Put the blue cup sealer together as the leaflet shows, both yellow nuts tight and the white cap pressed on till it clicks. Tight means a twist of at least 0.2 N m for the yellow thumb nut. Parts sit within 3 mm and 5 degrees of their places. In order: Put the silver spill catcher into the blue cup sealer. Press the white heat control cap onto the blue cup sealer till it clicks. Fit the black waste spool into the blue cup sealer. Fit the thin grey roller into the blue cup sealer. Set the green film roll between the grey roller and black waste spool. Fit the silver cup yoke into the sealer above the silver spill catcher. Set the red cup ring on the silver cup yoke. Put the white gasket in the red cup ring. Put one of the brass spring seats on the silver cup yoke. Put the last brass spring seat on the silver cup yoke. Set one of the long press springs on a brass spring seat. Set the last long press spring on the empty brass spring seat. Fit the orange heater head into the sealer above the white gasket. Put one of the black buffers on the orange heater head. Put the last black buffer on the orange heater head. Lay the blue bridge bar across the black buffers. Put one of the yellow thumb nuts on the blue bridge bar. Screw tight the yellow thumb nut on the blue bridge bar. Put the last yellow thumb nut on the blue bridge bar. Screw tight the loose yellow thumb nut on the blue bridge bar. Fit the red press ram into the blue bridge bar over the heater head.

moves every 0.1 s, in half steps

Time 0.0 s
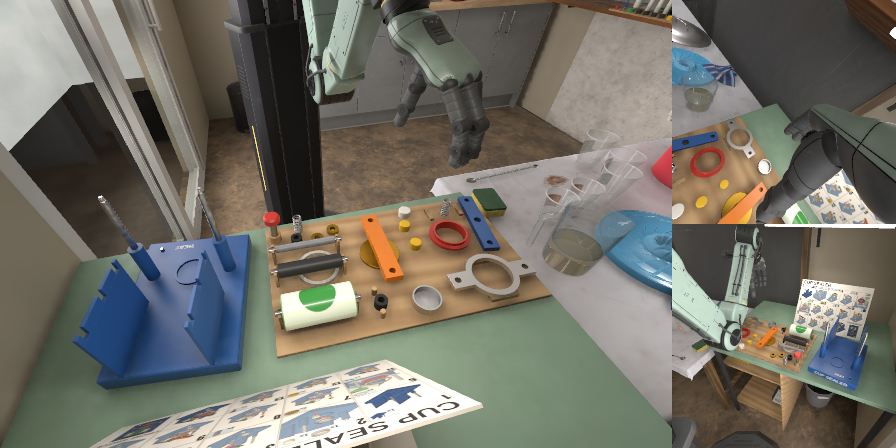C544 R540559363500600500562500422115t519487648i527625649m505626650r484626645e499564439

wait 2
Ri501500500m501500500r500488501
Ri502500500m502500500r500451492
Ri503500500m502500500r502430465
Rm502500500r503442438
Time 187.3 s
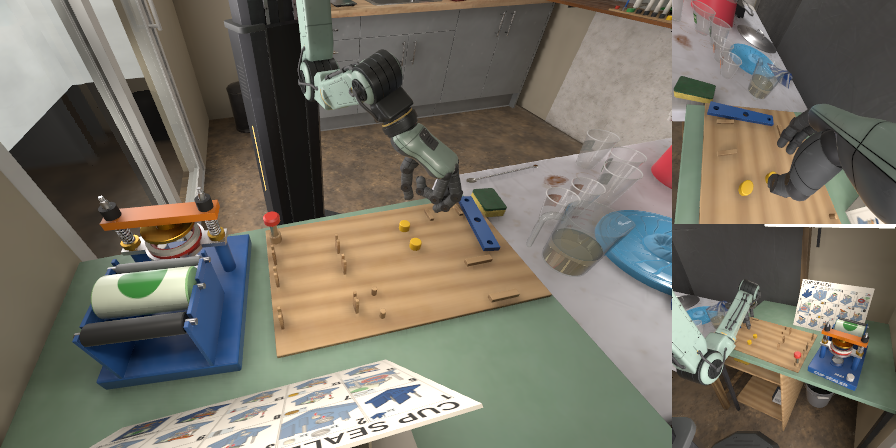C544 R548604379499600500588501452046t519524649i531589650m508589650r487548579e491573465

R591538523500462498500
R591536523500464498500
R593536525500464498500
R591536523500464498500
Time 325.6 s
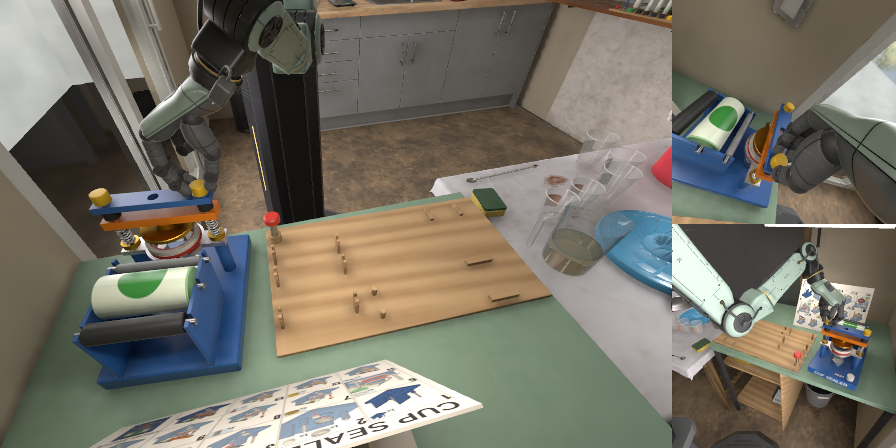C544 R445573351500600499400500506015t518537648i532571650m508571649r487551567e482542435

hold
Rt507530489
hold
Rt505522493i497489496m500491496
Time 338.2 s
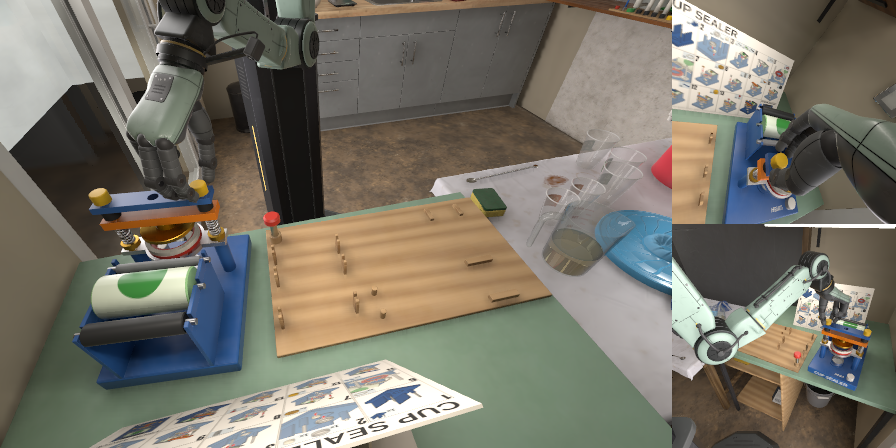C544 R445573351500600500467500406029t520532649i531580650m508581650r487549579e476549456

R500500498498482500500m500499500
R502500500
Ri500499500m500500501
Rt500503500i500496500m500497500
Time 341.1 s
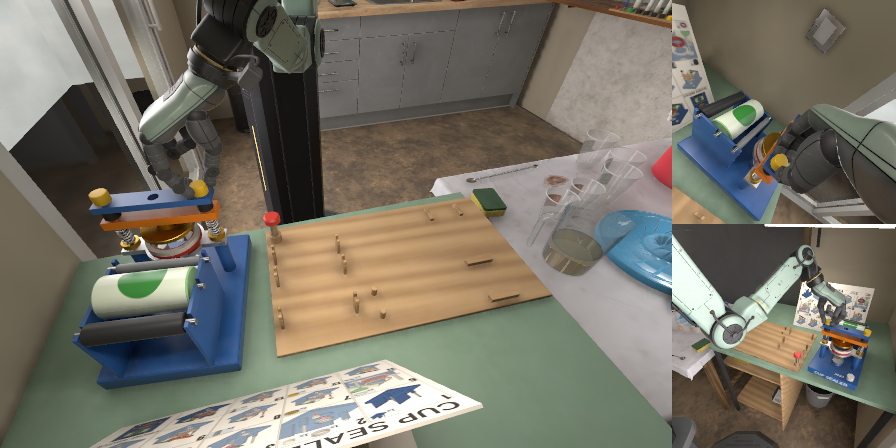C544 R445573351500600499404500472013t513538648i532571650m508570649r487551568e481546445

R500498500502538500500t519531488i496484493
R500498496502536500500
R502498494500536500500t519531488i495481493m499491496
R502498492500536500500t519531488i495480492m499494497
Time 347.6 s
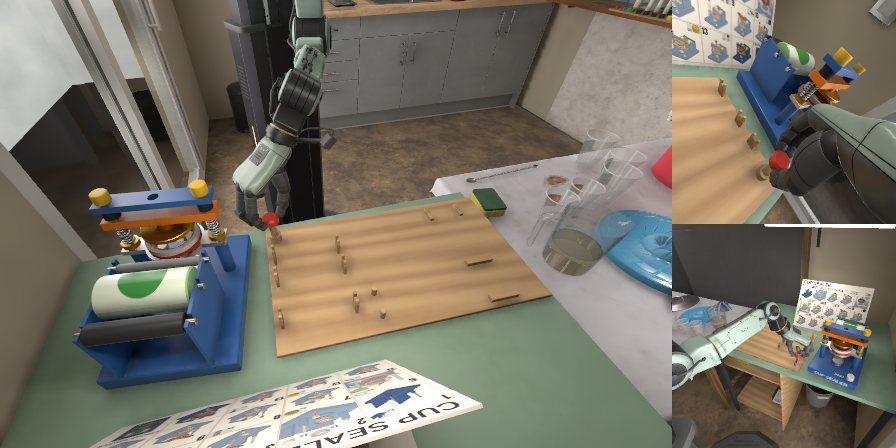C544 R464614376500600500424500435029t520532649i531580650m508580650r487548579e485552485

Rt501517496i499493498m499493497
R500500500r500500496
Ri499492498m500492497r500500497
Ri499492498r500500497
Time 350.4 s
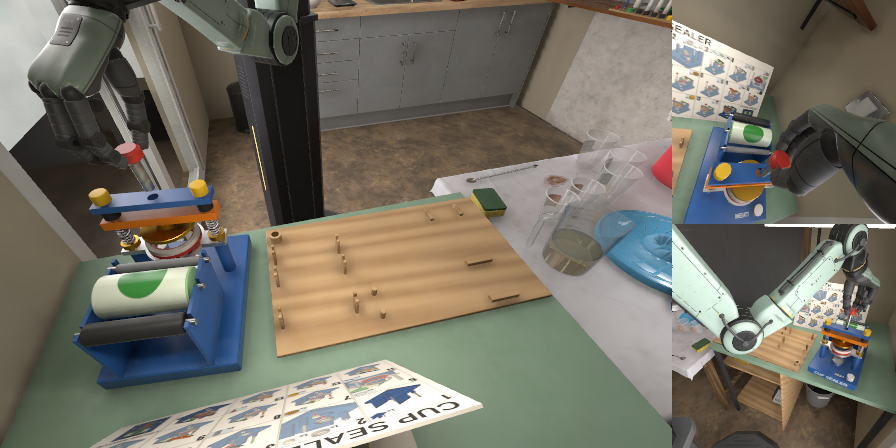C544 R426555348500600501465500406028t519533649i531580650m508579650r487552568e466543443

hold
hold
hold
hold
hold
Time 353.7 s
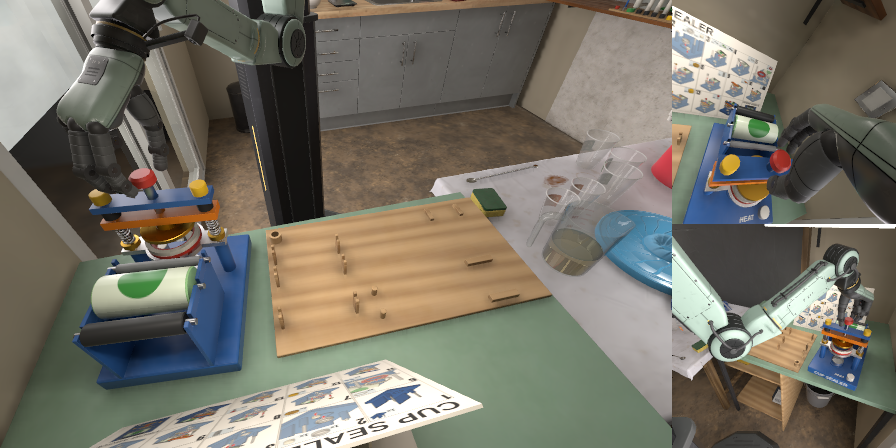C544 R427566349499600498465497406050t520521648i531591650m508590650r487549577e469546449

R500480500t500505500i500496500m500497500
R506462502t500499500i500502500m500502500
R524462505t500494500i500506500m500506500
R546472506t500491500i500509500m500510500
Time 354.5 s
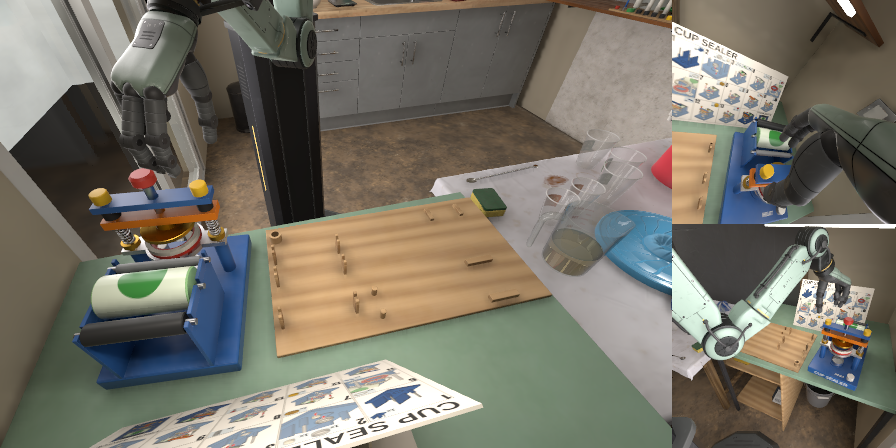C544 R450557352499600498465497406079t519507649i531606650m508606650r487548580e476548451

R596496514502500498500t500489500i500511500m500511500
R598498514t500491500
R598502514m500505500
R598504512
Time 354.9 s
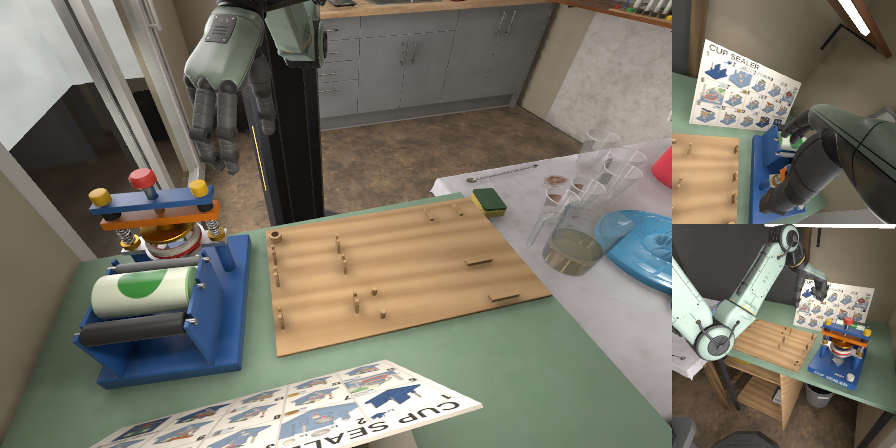C544 R469557355499600498465498406099t519497649i531615650m508615650r487548580e482549456

R598508514
R596512514502500498500
R596514512
R594516511502498498500
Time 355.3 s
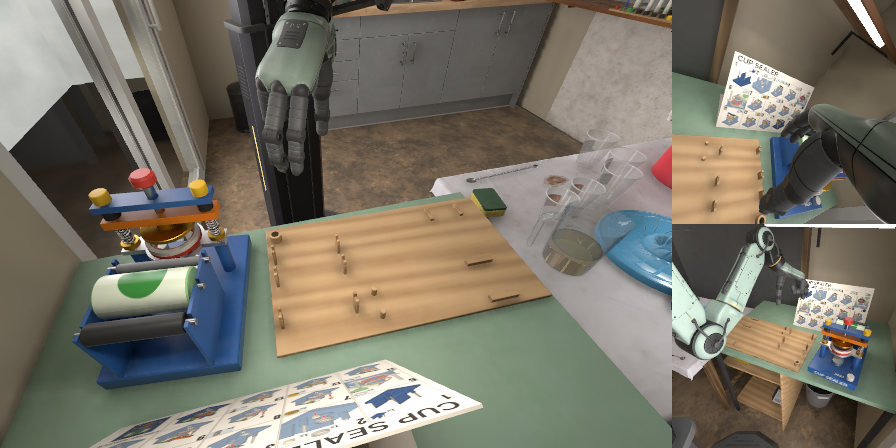C544 R493559358499600499465498407100t519496649i531615650m508616650r487548580e488550459

R596518514
R596516514
R592516513
R586516511502500498500
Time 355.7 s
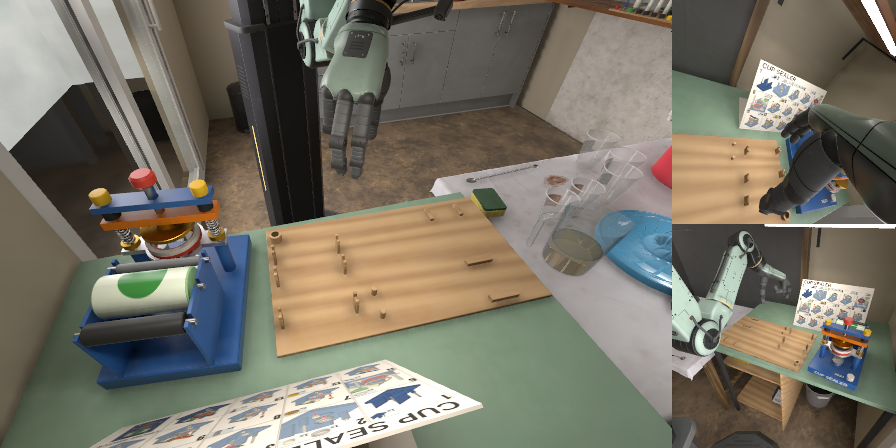C544 R514563361499600499465499406100t519496649i531615650m508616650r487548580e492550460

R570512509
R550508506
R524504503
hold
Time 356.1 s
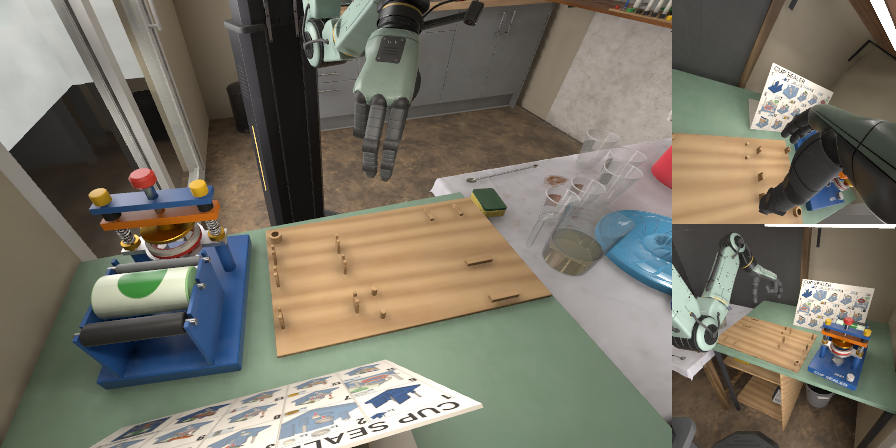C544 R523565362499600500465500406100t519496649i531615650m508616650r487548580e496550459

hold
hold
hold
hold
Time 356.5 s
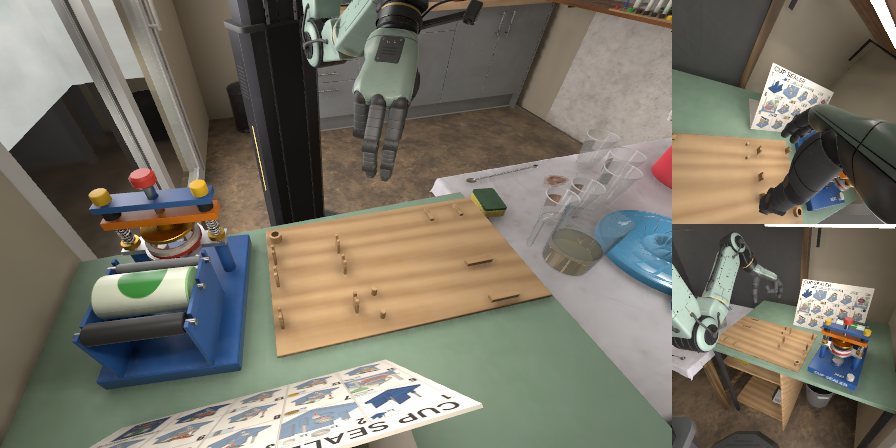C544 R523565362500600500465500406100t519496649i531615650m508616650r487548580e495550459

hold
hold
hold
hold
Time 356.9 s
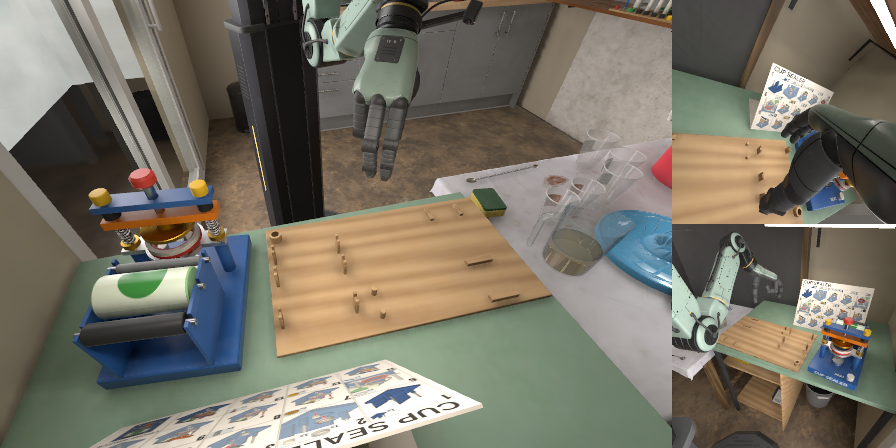C544 R523565362500600500465500406100t519496649i531615650m508616650r487548580e495550459

hold
hold
hold
hold
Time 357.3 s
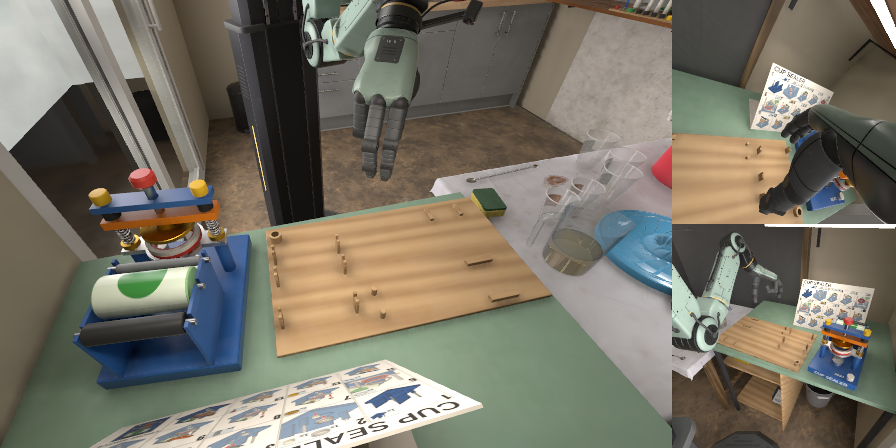C544 R523565362500600500465500406100t519496649i531615650m508616650r487548580e495550459

done
